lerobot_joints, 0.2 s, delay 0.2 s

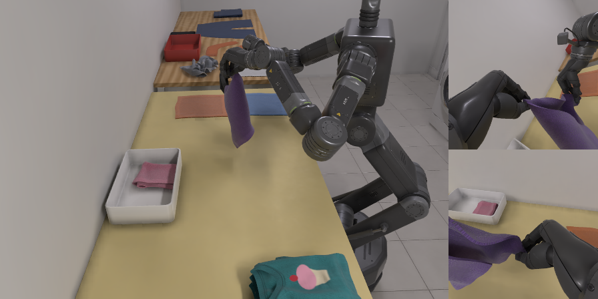R joints 59 10 -52 96 46 -77 65, 487 113 214, -20 52 -83, 97 22 -10, 0, tips 16 39 125, 22 52 126, 6 49 126, -12 47 121, -28 49 110. L joints 21 71 4 133 73 -50 18, 434 247 361, 50 -29 -81, -70 41 -58, 0, tips 16 -41 125, 21 -55 127, 4 -44 123, -13 -47 122, -27 -49 109. Torso joints 303. Base. Camera 32 1433 823, 29 -80 -53, -94 -33 -3
{"right_j1.pos": 59.5, "right_j2.pos": 9.7, "right_j3.pos": -52.3, "right_j4.pos": 95.9, "right_j5.pos": 46.4, "right_j6.pos": -77.1, "right_j7.pos": 64.7, "right_grip.pos": 0, "right_thumb_x.pos": 15.8, "right_thumb_y.pos": 39.0, "right_thumb_z.pos": 125.2, "right_index_x.pos": 22.1, "right_index_y.pos": 51.6, "right_index_z.pos": 126.1, "right_middle_x.pos": 5.7, "right_middle_y.pos": 48.9, "right_middle_z.pos": 125.9, "right_ring_x.pos": -12.1, "right_ring_y.pos": 47.0, "right_ring_z.pos": 121.2, "right_little_x.pos": -28.0, "right_little_y.pos": 49.0, "right_little_z.pos": 109.6, "left_j1.pos": 21.5, "left_j2.pos": 70.9, "left_j3.pos": 3.7, "left_j4.pos": 132.8, "left_j5.pos": 72.5, "left_j6.pos": -49.6, "left_j7.pos": 18.0, "left_grip.pos": 0, "left_thumb_x.pos": 16.1, "left_thumb_y.pos": -41.4, "left_thumb_z.pos": 124.8, "left_index_x.pos": 21.2, "left_index_y.pos": -54.6, "left_index_z.pos": 126.9, "left_middle_x.pos": 3.8, "left_middle_y.pos": -43.7, "left_middle_z.pos": 123.2, "left_ring_x.pos": -12.9, "left_ring_y.pos": -47.1, "left_ring_z.pos": 121.8, "left_little_x.pos": -27.2, "left_little_y.pos": -49.1, "left_little_z.pos": 109.2, "t1.pos": 302.9, "forward.pos": 0.0, "left.pos": 0.0, "turn_left.pos": 0.0}

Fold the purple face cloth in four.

{"right_j1.pos": 64.5, "right_j2.pos": 11.3, "right_j3.pos": -53.3, "right_j4.pos": 97.1, "right_j5.pos": 44.7, "right_j6.pos": -80.5, "right_j7.pos": 61.4, "right_grip.pos": 0, "right_thumb_x.pos": 20.7, "right_thumb_y.pos": 78.9, "right_thumb_z.pos": 102.9, "right_index_x.pos": 18.6, "right_index_y.pos": 27.8, "right_index_z.pos": 114.8, "right_middle_x.pos": 4.9, "right_middle_y.pos": 36.7, "right_middle_z.pos": 118.7, "right_ring_x.pos": -12.1, "right_ring_y.pos": 47.0, "right_ring_z.pos": 121.2, "right_little_x.pos": -27.9, "right_little_y.pos": 49.0, "right_little_z.pos": 109.6, "left_j1.pos": 26.5, "left_j2.pos": 68.9, "left_j3.pos": -2.5, "left_j4.pos": 136.3, "left_j5.pos": 58.2, "left_j6.pos": -57.2, "left_j7.pos": 31.8, "left_grip.pos": 0, "left_thumb_x.pos": 20.7, "left_thumb_y.pos": -80.4, "left_thumb_z.pos": 102.3, "left_index_x.pos": 18.8, "left_index_y.pos": -27.5, "left_index_z.pos": 114.1, "left_middle_x.pos": 5.5, "left_middle_y.pos": -36.8, "left_middle_z.pos": 118.8, "left_ring_x.pos": -12.9, "left_ring_y.pos": -47.6, "left_ring_z.pos": 121.7, "left_little_x.pos": -28.0, "left_little_y.pos": -49.6, "left_little_z.pos": 109.1, "t1.pos": 303.0, "forward.pos": 0.0, "left.pos": 0.0, "turn_left.pos": 0.0}
